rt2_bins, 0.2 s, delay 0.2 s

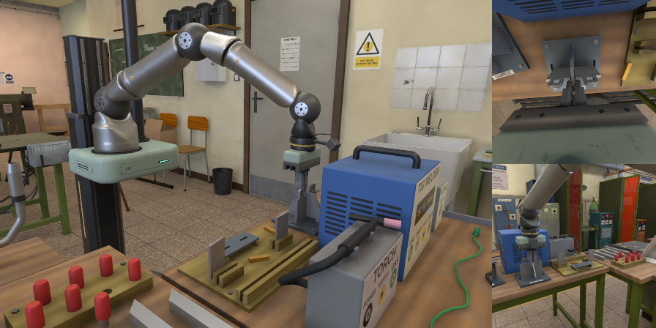R 679 158 74, 0 0 -100, -1 -100 0, 4. Camera 1088 -561 354, -62 75 -24, 77 64 1

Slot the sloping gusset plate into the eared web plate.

0 128 128 128 128 128 128 254
